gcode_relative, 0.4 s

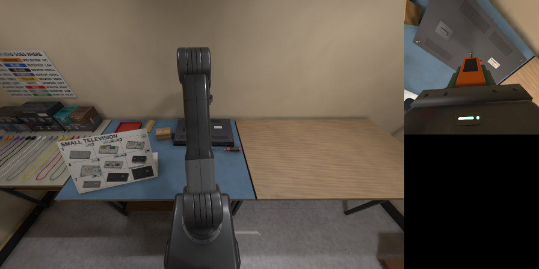R 671 -13 208, 0 0 -100, 69 -72 0, 42. Base. Head 0 45. Camera -88 0 757, 71 0 -71, 0 -100 0

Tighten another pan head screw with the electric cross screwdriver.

G91 G1 X0.2 Y0.0 Z-0.6 A0.0 B-0.2 C0.0 S31.9
